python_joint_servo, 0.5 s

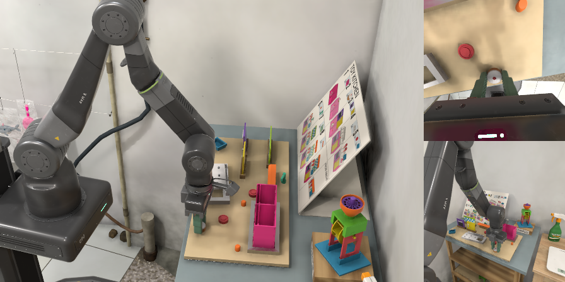R joints -13 40 104 0 37 9, 449 27 34, 0 0 -100, 6 -100 0, 29. Torso joints 474. Base. Camera 803 -1018 1090, -24 78 -58, 95 30 0
arm.servo_j([-0.226, 0.698, 1.819, 0.007, 0.643, 0.157])
arm.gripper.move(0.029)
torso.move(0.474)
base.move(0.000, 0.000, 0.000)

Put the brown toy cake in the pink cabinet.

arm.servo_j([-0.226, 0.589, 1.786, 0.006, 0.785, 0.159])
arm.gripper.move(0.019)
